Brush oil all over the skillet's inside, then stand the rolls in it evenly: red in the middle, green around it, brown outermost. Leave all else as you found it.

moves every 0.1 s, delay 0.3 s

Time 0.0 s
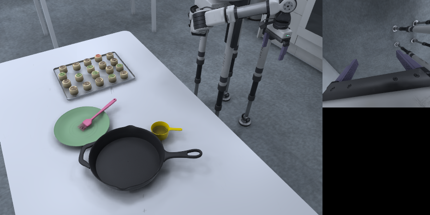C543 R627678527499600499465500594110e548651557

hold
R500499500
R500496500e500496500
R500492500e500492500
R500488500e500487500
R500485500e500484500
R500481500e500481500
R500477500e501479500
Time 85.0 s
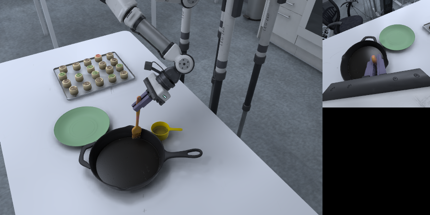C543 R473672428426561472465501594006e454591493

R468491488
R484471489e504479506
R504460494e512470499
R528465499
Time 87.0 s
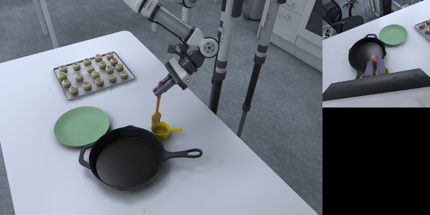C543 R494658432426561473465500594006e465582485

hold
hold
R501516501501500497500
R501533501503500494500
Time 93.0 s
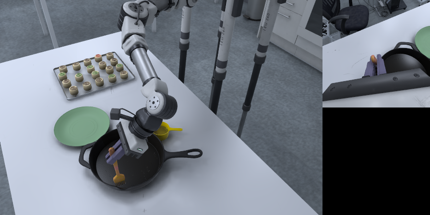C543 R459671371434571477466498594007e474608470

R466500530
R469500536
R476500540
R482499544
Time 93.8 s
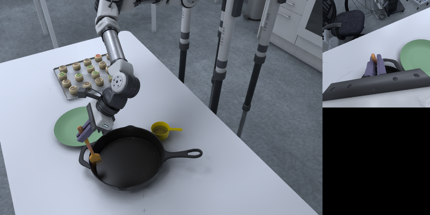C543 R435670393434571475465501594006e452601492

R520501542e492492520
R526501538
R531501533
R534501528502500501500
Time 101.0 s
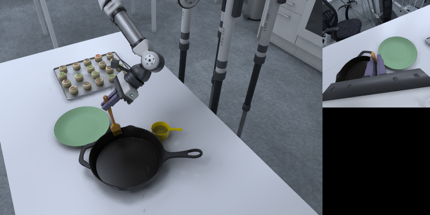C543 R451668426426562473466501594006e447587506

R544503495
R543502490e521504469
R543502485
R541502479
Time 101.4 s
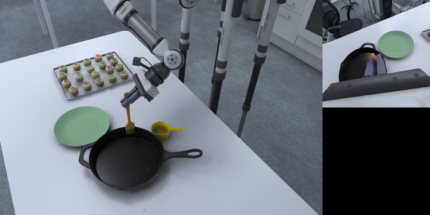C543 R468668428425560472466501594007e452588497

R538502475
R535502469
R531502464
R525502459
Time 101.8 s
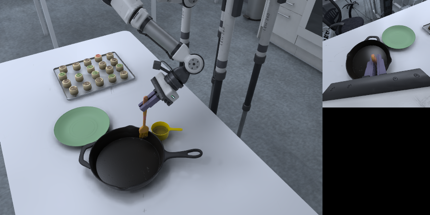C543 R484668422425560473466500594006e462590484

R518502455
R509502453
R502501452
R494500453
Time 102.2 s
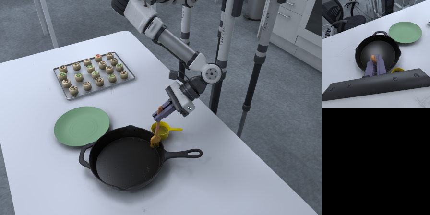C543 R495668409424559474466498594006e473594473

R488500454498499496500
R480501458
R474500462e503513496
R469500466e497515500
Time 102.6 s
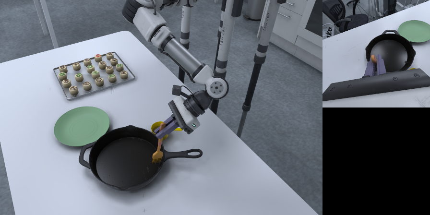C543 R495668391424560475466497594007e482598467

R465500471e497515499
R462499477e496508500
R462498485
R473485496
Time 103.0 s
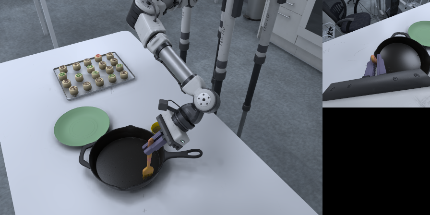C543 R486669376426562475466498594007e484603465

R486473507497500501500
R495467517
R495468523
R494470526
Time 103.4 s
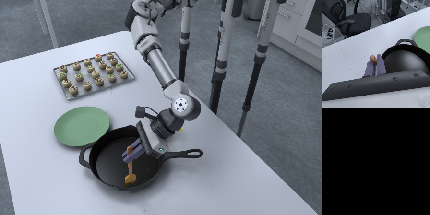C543 R472667370427563474466499594006e481604466

R494474525
R497483517
hold
hold
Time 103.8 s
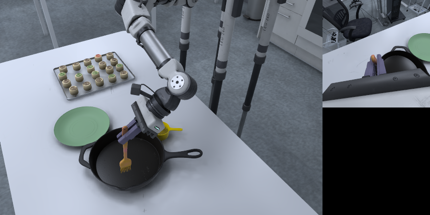C543 R470654378426562473466501594006e473594473

hold
hold
R493491519492508498500
R487484537484516496500
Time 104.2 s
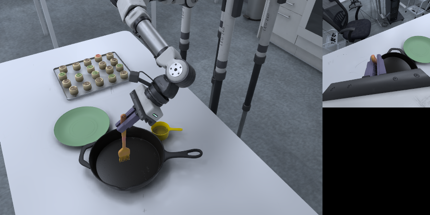C543 R469649382426562473466500594006e471590476

R484485546480521495500e471490531
R485494545479521495500
R486502542479521496500
R486506542479521497500
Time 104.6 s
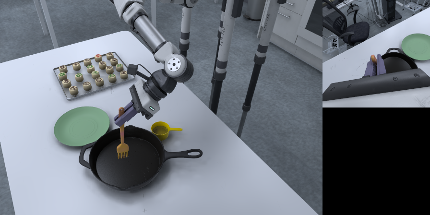C543 R466646389425561474476511596006e466587481

R486509542479521497500
R486511542478521497500
R486514542478520497500e478516525
R486516541477520497500e482511524
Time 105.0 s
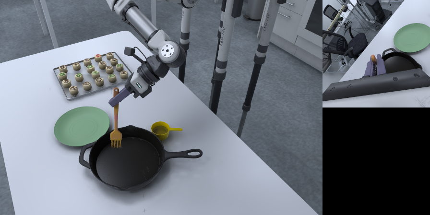C543 R461646407422559478505540591006e456587492

R486519541477520498500e486503523
R486521541477520498500e490497521
R486524542477519498500e490500521
R486526541477519499500e491501519
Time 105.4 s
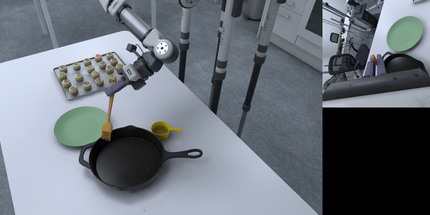C543 R455651424419556482530565570006e448591502

R486530541477519499500e490507519
R486533541477519499500e491508517
R487538541476518499500e493508513
R487544540476517500500e494511508
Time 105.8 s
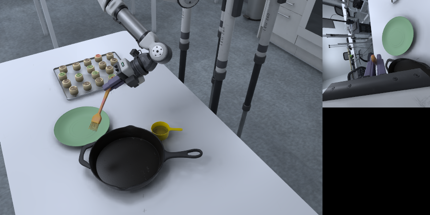C543 R449660440417553486546582535006e444591511

R487551538479516500500e492526507
R488557533483513500500e490542509
R492562526489509500500e492548505
R494561518494504501500e497547499
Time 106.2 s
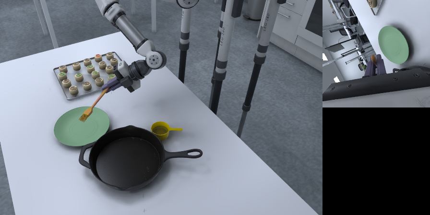C543 R444675457414550490551586495006e441595516

R498546509497501500500
R500528503
R500511500
hold
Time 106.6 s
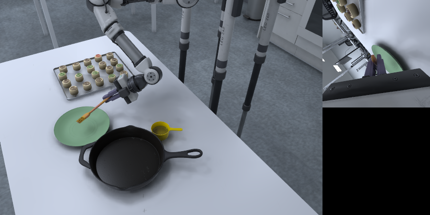C543 R440699468413548493548583473006e438613518

hold
hold
R500500500501500500518
hold
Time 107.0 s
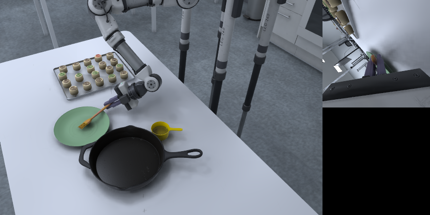C543 R440707469413548492549583472006e438618517

hold
hold
hold
hold
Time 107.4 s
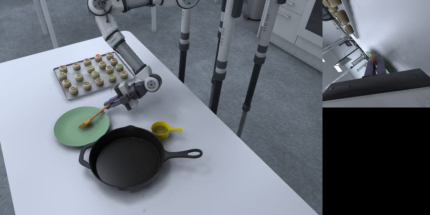C543 R440707469413548492548583472013e438618517

hold
hold
hold
hold
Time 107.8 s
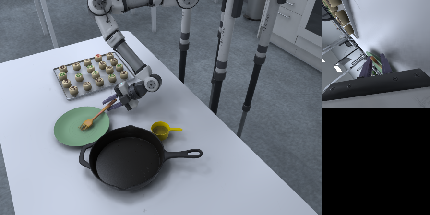C543 R440707469413549492549583473024e438618517

R501500500
R502499500
R506497501
R511494501e502495493
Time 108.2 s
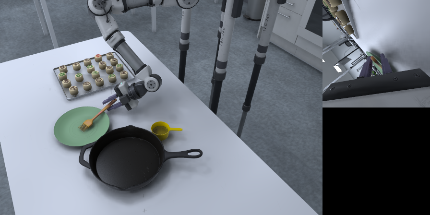C543 R440707469413549492549583473024e438618517

R519486502499501499500e505484484
R528474504497502498500
R527465510492505495500e504465493
R515460518486510490500e500448512
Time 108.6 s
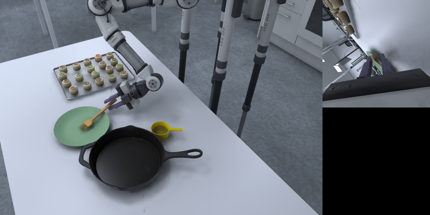C543 R442705469413549492549583472024e439618516

R502462524482514487500e494448537
R494468527480516485500
R490474528480517485500e490480577
R487477528481518485500e495487583
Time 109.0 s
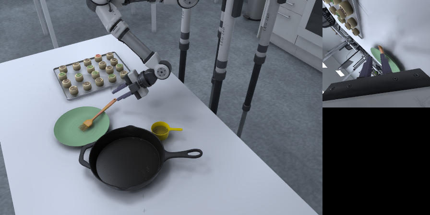C543 R452693473416554493552575461024e440604514

R486479529483519486500e501488584
R484480529484520486500e509488581
R483482530484520486500e518489578
R482482531485521486500
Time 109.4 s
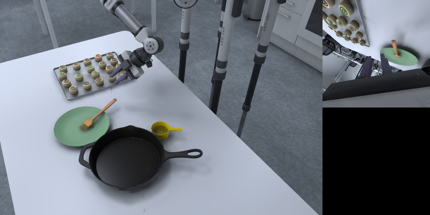C543 R448681484428569494553549431024e436593542

R482483532486522486500
R481484531487523486500
R480485532488523486500
R479486532489523486500
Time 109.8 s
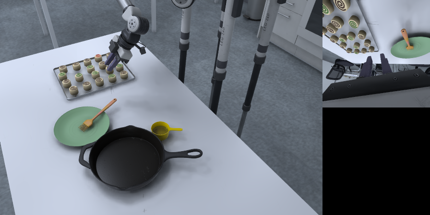C543 R442674496442581496537522410024e443588574

R479486533490524486500
R479486533491525486500
R479487533493525486500
R478487534494525486500
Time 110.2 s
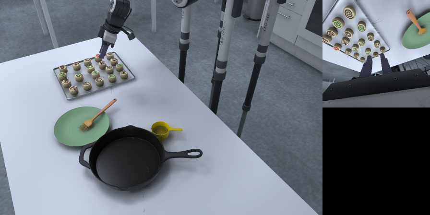C543 R434667509458591497508501400024e455589598

R477488535495526486500
R477488536496526487500
R476490538498526487500
R473490541499526487500
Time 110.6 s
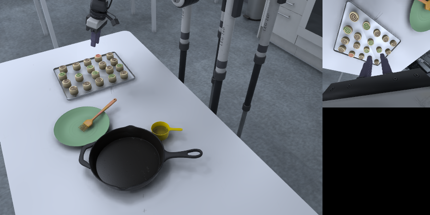C543 R425662522477597499472492404024e465591609

R477492536500521489500
R486496523
R494499509
hold
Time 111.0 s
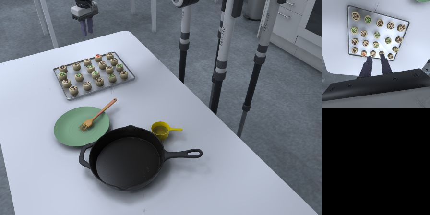C543 R415657538495600500438497421024e469592613

R500500500500500500500
hold
hold
hold
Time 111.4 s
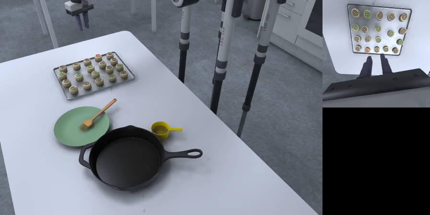C543 R411656544500600500431500428024e470592613

B500505500
B500515500
R500500499 B500525500
B500532500
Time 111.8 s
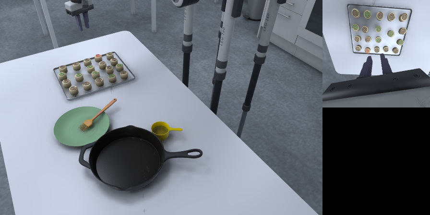C543 R411656544500600500431500428024e470592613

B500534499
B500531499
B500523500
B500513500
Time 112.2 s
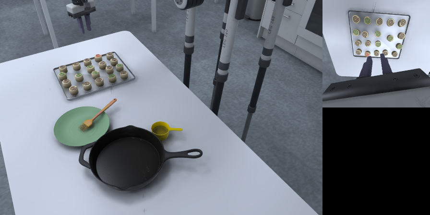C543 R415656537500600500431500428024e474592606

hold
hold
hold
hold
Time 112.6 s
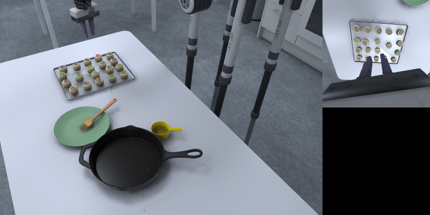C543 R420656528500600500431500428024e479592597

hold
R498516516500500500522
R495533532
R494542541
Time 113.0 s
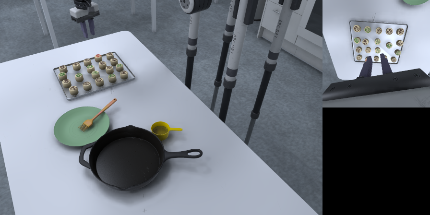C543 R420656528500600500431500428024e479592597

R494541540
R494541540
R494541540
R494541540
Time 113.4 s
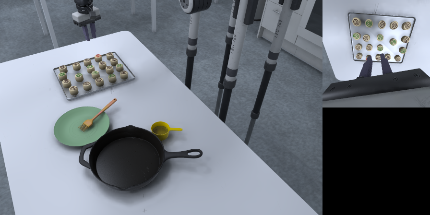C543 R418667538501600500431500428025e482597602

R494541539
R495542532
R496540522500500501500
R498529511
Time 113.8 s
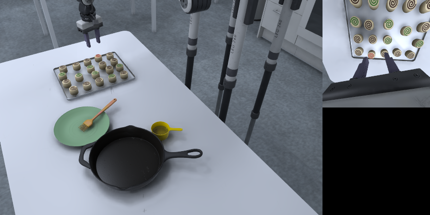C543 R416683554501600500431500428046e488606607

R500515504
R500505501
R500501500
hold
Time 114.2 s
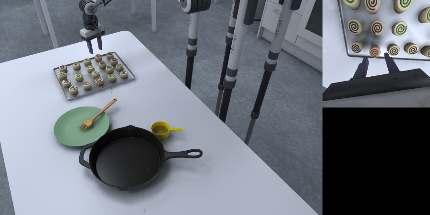C543 R415699564500600500431500428046e490614608

hold
R503503498
R505507498
R504513498
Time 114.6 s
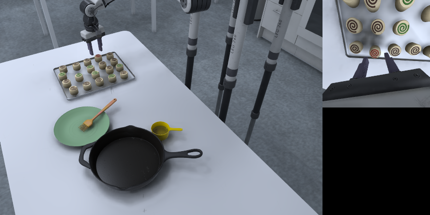C543 R415700564500600500431500428046e490615608

R501515499
R500516500
R500514500
R500509500
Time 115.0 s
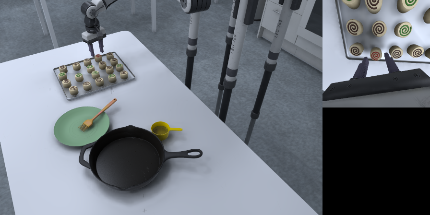C543 R416703564500600500431500428046e490616608

hold
hold
R500500500
hold
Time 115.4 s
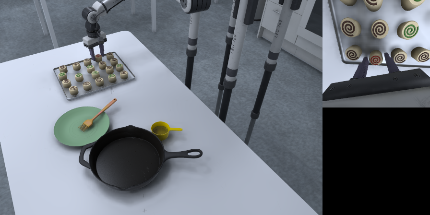C543 R416708563500600500431500428046e489619608

R500500500500501500489
hold
R500500500500500500500
hold
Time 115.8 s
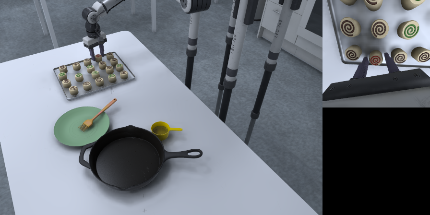C543 R416708564500600500431500428046e489619608

hold
hold
hold
hold
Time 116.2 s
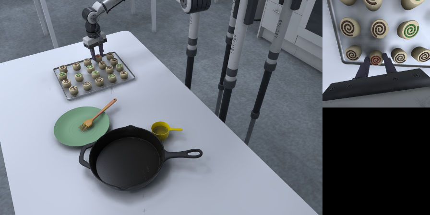C543 R416708564500600500431500428037e489619608

hold
hold
hold
hold
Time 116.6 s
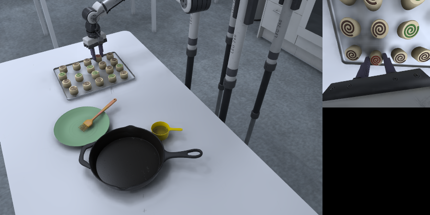C543 R416708564500600500431500428036e489619608

R500499500
R500498500
R500493500
R500486500
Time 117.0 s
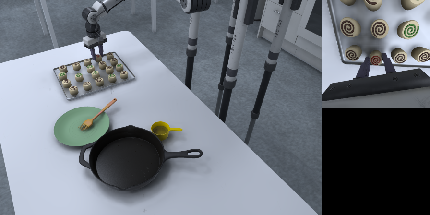C543 R416708564500600500431500428036e489619608

R501472497e503488502
R503456490500499500500
R508455475500496500500
R514472457500493500500
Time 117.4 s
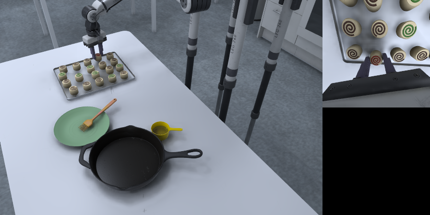C543 R416706564500600500431500428036e490617608

R519490442500491499500
R520498437500490499500
R520500437500490500500
R520500438500490500500e470504478
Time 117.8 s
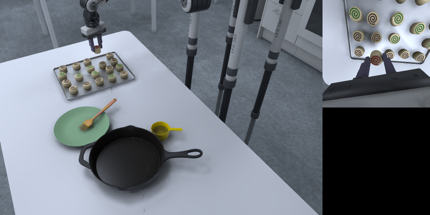C543 R419690554499600500434500425036e489609608

R521500437500491500500e469506476
R521500437500491500500
R520500437500490500500
R520500437500490499500
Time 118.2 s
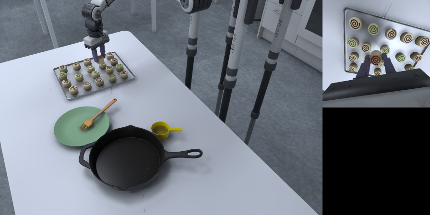C543 R427690529500600500445500416036e478609601

R520500437499491499500
R520499437499491500500
R520499437500490500500
R520499437500490500500
